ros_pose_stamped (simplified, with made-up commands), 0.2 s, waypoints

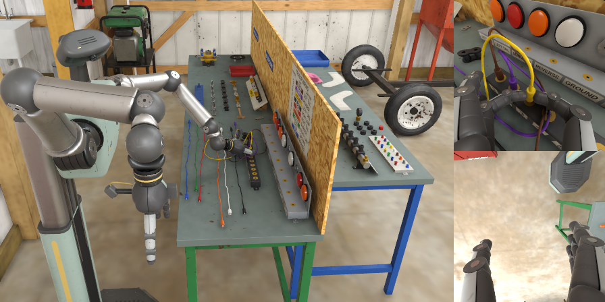R 340 -592 435, 0 0 -100, 0 100 0, 126, tips 0 -75 145, 23 74 147, 0 74 147, -23 74 147. L 687 459 52, 73 50 -47, 57 -82 1, 7, tips 0 14 129, 23 -82 143, 0 -10 132, -23 -83 143. Base. Camera 460 -1316 1057, 5 87 -49, 100 -6 0
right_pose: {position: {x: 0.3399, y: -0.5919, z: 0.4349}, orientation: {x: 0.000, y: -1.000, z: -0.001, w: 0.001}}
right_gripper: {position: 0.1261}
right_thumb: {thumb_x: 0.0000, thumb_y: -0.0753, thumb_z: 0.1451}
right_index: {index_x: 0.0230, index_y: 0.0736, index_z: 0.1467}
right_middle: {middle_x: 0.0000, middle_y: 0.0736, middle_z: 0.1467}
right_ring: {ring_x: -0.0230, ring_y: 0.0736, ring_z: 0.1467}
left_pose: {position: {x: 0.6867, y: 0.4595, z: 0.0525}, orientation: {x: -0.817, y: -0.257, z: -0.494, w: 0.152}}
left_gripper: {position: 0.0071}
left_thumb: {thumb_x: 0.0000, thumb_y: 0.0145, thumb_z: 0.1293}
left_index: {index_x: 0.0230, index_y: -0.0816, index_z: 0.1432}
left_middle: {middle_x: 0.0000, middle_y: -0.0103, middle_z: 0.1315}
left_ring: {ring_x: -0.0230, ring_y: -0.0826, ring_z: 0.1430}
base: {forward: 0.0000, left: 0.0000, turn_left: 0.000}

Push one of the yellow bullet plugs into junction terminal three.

right_pose: {position: {x: 0.3405, y: -0.5915, z: 0.4350}, orientation: {x: 0.000, y: -1.000, z: -0.001, w: 0.001}}
left_pose: {position: {x: 0.6868, y: 0.4593, z: 0.0515}, orientation: {x: -0.817, y: -0.256, z: -0.493, w: 0.152}}
left_gripper: {position: 0.0165}
left_thumb: {thumb_x: 0.0000, thumb_y: 0.0195, thumb_z: 0.1293}
left_index: {index_x: 0.0230, index_y: -0.0982, index_z: 0.1329}
left_middle: {middle_x: 0.0000, middle_y: -0.0174, middle_z: 0.1304}
left_ring: {ring_x: -0.0230, ring_y: -0.1017, ring_z: 0.1299}
base: {forward: 0.0000, left: 0.0002, turn_left: 0.000}
